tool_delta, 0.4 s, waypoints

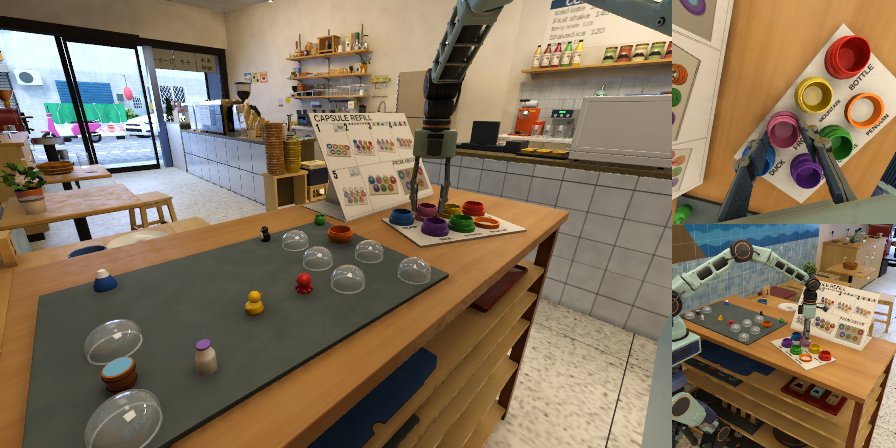R 238 223 754, 1 100 0, 96 -1 -27, 52. Base. Camera 272, 0 35 94, 100 -1 0

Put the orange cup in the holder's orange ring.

R500500507500500500513 B500500500
